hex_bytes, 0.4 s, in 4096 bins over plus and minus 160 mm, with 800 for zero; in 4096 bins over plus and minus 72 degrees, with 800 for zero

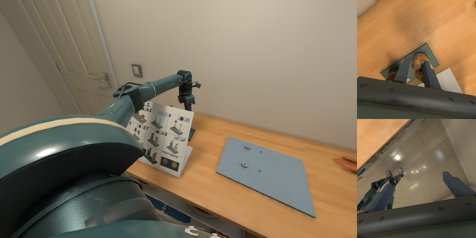R 636 190 -239, 0 100 0, 68 0 -73, 110. L 58 422 639, 15 99 6, 36 0 -93, 29. Base. Head 47 37. Camera 1444, 0 60 80, 100 0 0

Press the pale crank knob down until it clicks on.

8008008008008008000008168126F87E87E087FBC3800800800800800
